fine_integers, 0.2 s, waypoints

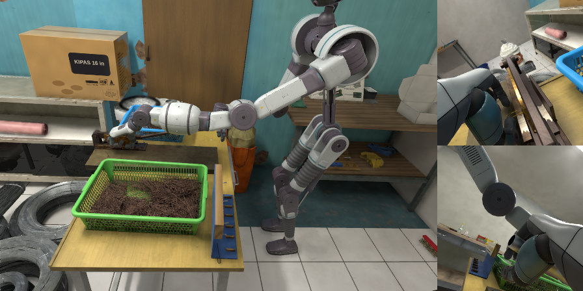R 501 125 138, 2 85 -53, 16 52 84, 19, tips 21 35 154, 30 67 152, 6 81 154. L 996 141 50, 6 -13 -99, -100 -3 -5, 13, tips 24 -35 133, 26 -81 135, 8 -54 93. Base. Camera 634 1310 816, -8 -85 -53, -100 5 8
50096,12463,13834,-2304,-26784,-14962,1855,2110,3522,15357,2979,6748,15183,600,8087,15419,99567,14075,5005,22094,-21489,1990,1258,2374,-3484,13320,2576,-8122,13540,832,-5441,9277,0,0,0

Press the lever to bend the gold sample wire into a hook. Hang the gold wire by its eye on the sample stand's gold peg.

50036,12413,14851,-2311,-26587,-15342,2213,2126,3513,15358,2980,7621,15386,603,8103,15426,99261,14000,4719,22086,-21478,1945,1287,2383,-3492,13321,2552,-8124,13591,806,-5455,9239,-24,55,-7
